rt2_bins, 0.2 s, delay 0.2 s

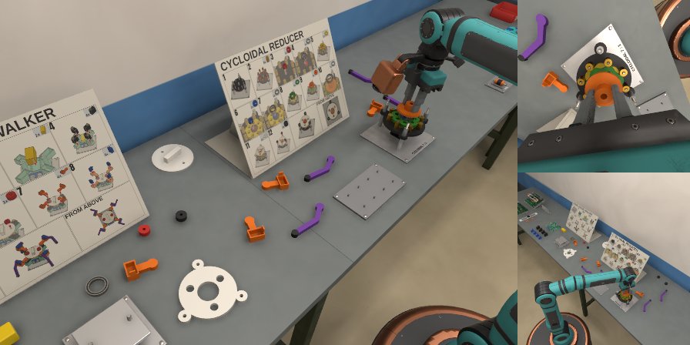R 620 -68 119, 0 0 -100, -100 6 0, 28. Base. Camera -38 772 741, 63 -36 -69, -43 -90 7

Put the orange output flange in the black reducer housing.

0 128 129 126 128 128 128 253 128 128 128
